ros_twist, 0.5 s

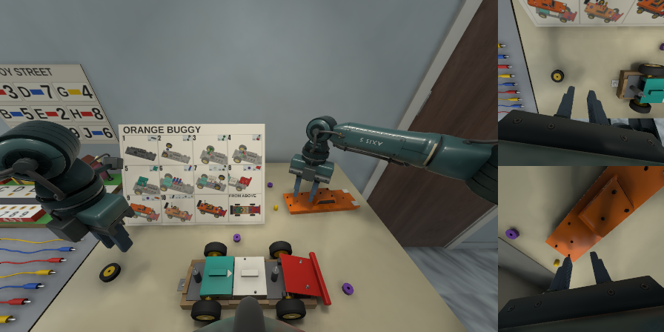R 491 -170 69, -13 7 -99, -46 -89 -1, 35. L 300 259 128, 0 -1 -100, -22 -98 0, 25. Base. Head 0 35. Camera 117 0 440, 82 0 -57, 0 -100 0

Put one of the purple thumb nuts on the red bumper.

right_twist: {linear: {x: 0.189, y: 0.129, z: -0.018}, angular: {x: 0.01, y: 0.02, z: -0.51}}
right_gripper: {position: 0.035}
left_twist: {linear: {x: 0.000, y: 0.000, z: 0.000}, angular: {x: 0.00, y: 0.00, z: 0.00}}
left_gripper: {position: 0.025}
cmd_vel: {linear: {x: 0.000, y: 0.000}, angular: {z: 0.000}}
head: {pan: 0.00, tilt: 0.00}
